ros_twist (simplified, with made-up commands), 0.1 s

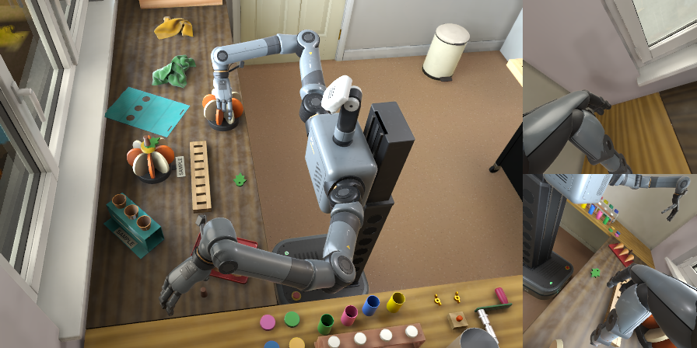R 396 -435 207, 1 0 -100, 6 100 0, 55, tips 17 -2 124, 28 95 126, 6 44 74, -13 40 66. L 603 452 426, 0 0 -100, -91 -42 0, 96, tips 17 13 122, 29 -106 123, 6 -107 125, -18 -107 121. Base. Camera 519 968 1541, -12 -61 -78, -99 16 3

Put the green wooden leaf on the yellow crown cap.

right_twist: {linear: {x: -0.011, y: 0.222, z: -0.099}, angular: {x: 0.01, y: 0.03, z: 0.78}}
right_gripper: {position: 0.052}
right_thumb: {thumb_x: 0.000, thumb_y: 0.016, thumb_z: -0.001}
right_index: {index_x: 0.001, index_y: -0.011, index_z: 0.000}
right_middle: {middle_x: 0.000, middle_y: 0.000, middle_z: 0.000}
right_ring: {ring_x: 0.000, ring_y: 0.000, ring_z: 0.000}
left_twist: {linear: {x: 0.000, y: 0.000, z: 0.000}, angular: {x: 0.00, y: 0.00, z: 0.00}}
left_gripper: {position: 0.096}
left_thumb: {thumb_x: 0.000, thumb_y: 0.000, thumb_z: 0.000}
left_index: {index_x: 0.000, index_y: 0.000, index_z: 0.000}
left_middle: {middle_x: 0.000, middle_y: 0.000, middle_z: 0.000}
left_ring: {ring_x: 0.000, ring_y: 0.000, ring_z: 0.000}
cmd_vel: {linear: {x: 0.000, y: 0.000}, angular: {z: 0.00}}
